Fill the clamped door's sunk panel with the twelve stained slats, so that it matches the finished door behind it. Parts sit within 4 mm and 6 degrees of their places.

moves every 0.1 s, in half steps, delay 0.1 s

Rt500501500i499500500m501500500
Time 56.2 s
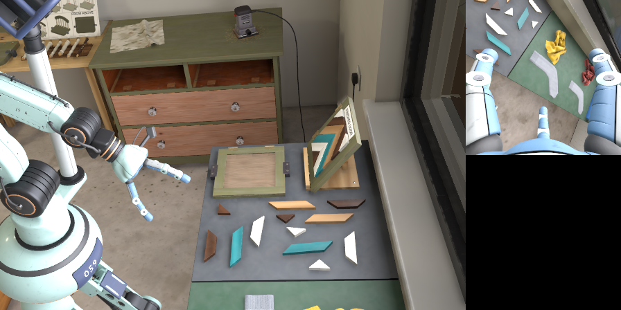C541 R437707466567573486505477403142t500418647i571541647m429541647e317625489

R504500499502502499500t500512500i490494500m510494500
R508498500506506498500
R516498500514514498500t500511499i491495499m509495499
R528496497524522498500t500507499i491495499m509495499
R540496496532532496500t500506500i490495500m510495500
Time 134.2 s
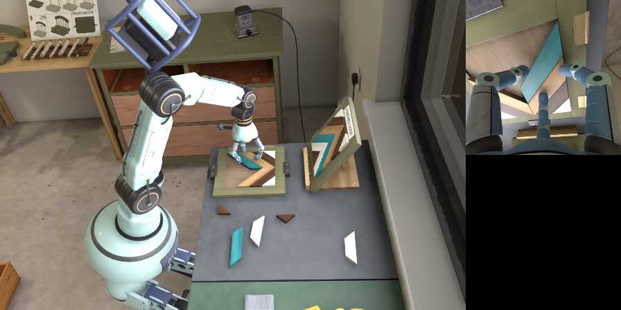C541 R480795594496600496575506566056t500466646i532518646m468518646e429689544

R500488500i500500501m499500501
R500484494i496499500m503498500
R498482484500502500500i495498500m505498500
R497484466502508499500
R495486441502514499500
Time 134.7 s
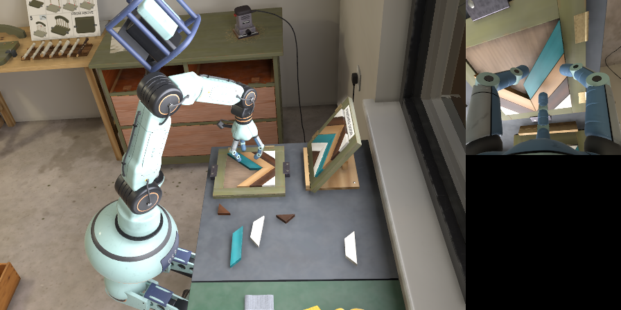C541 R480792592495600496575506566056t500466646i532518647m468518647e427688542

R495490417500520500500m501499500
R493492394499524498500
R492496382499528498500
R489498379499528498500
R491500378499528498500
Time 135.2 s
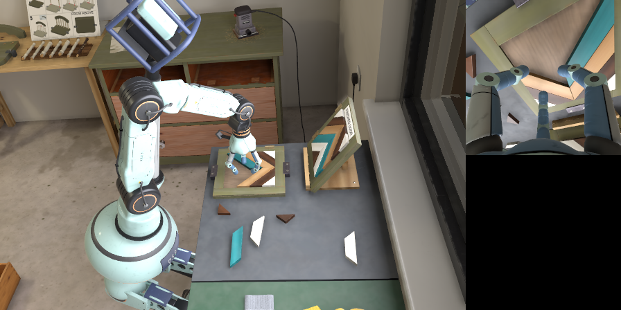C541 R478789568496600499587504550052t500466646i529517647m470517647e415684531

R491500376498530499500
R491500378498530499500
R491500376498528499500
R491500378498528499500
R491502376498530499500
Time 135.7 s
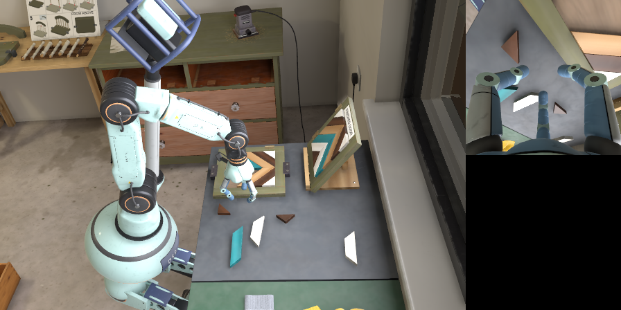C541 R475789535498600500597502525052t500466646i529517647m470517647e402682530

R492506380498528499500
R492510382498526499500
R494512396498524499500
R495514419498520499500
R498514445498514501500
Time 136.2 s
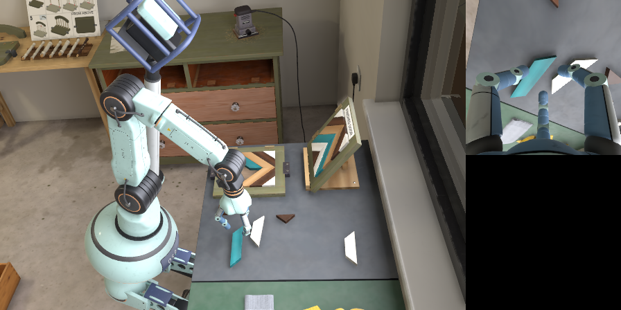C541 R473791504500600501600500500052t500466646i529517647m470517647e406682534

R500512469
R500508485498502501500
hold
hold
hold
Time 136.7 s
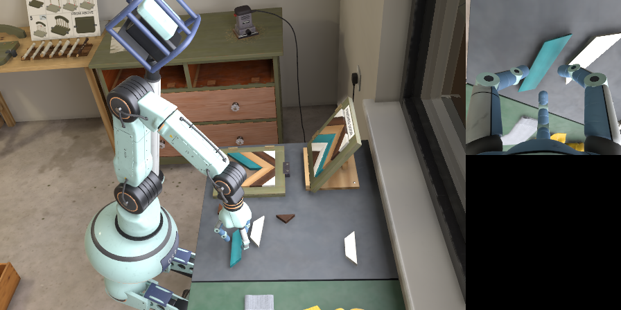C541 R472793496500600500600500493052t500466646i529517647m470517647e410683533

R500508500
R502516499501500502500
R502520499
R502520501501500502500
R501518502
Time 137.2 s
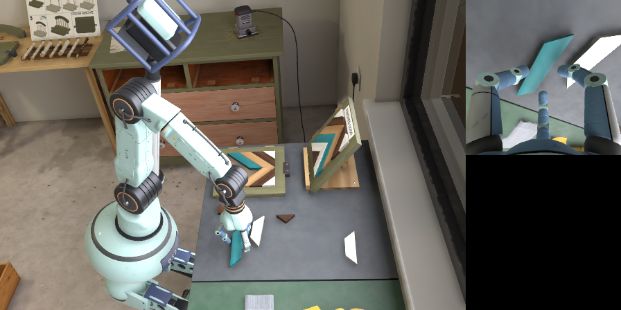C541 R472797496499600500600501493052t500466646i529517647m470517647e412683531

R500514500
hold
hold
hold
Rt500511501i489494500m511494500
hold
